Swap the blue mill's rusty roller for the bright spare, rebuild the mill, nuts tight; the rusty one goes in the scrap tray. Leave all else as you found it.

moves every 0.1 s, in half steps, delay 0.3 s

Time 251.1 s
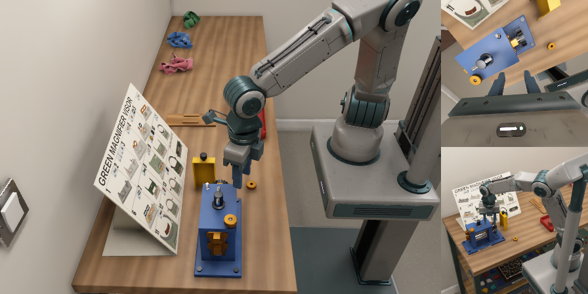C540 R511662409500600500535500594042e584565440

R516546566502398499500
R517548563502398499500e490496518
R517550563500398500500e490498514
R517552560500396500500
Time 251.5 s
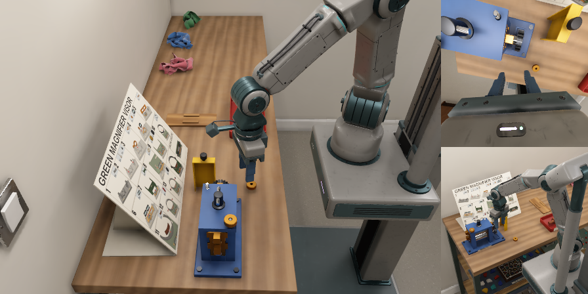C540 R514670421500600500474500596042e583563449

R515556560501400502500
R513560553501416502500
R512558545500438500500
R509546530500464500500
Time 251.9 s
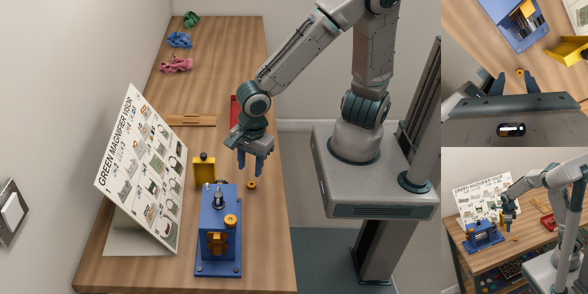C540 R518681435500600500413500549042e580562453

R505532516
R502516503
hold
R498500501
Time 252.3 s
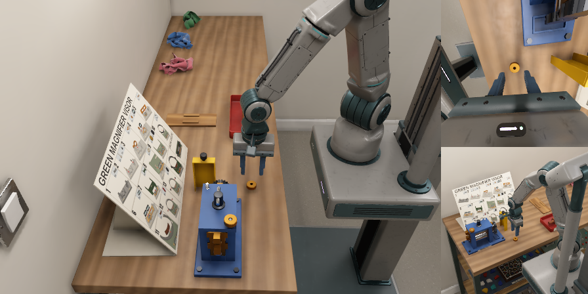C540 R520692444500600500400500505042e574564454

hold
hold
hold
R499518498
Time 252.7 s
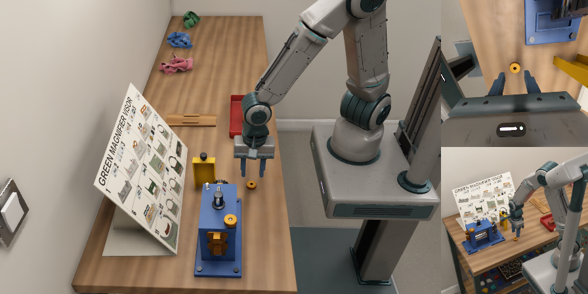C540 R520694444500600500400500504042e573565453

R497534499500498500500
R498546501
R498544501
R500542500
R500534500
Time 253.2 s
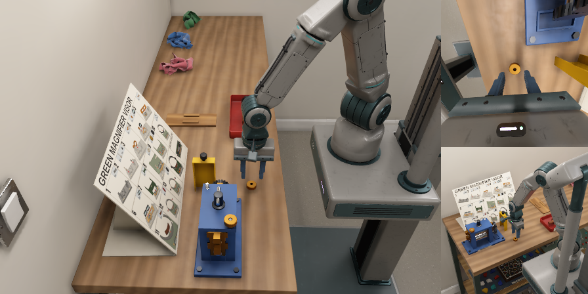C540 R520696444500600500400500504042e570566451

R500520500
hold
hold
R502500499500500500460
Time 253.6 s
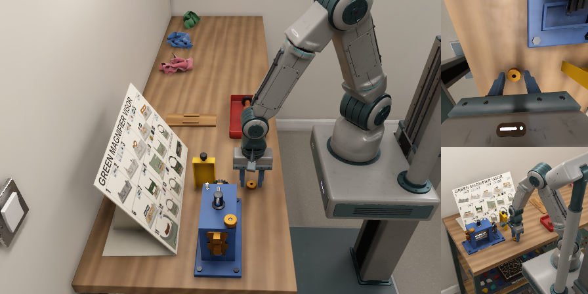C540 R520706444500600500400500503042e563570449

R500500500500500500460
R500500500500500500467
hold
hold
